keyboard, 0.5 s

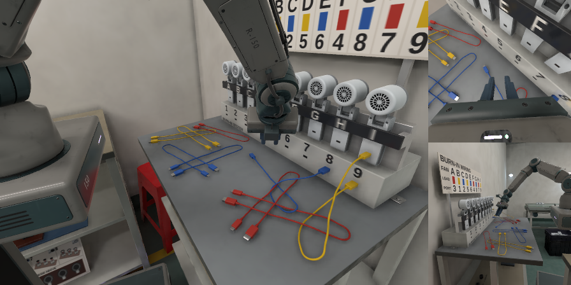R 134 278 529, 12 82 56, 98 0 -21, 22. Camera 1173, -3 46 88, 100 7 0

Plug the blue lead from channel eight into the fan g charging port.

> a29 f32 w48 q23
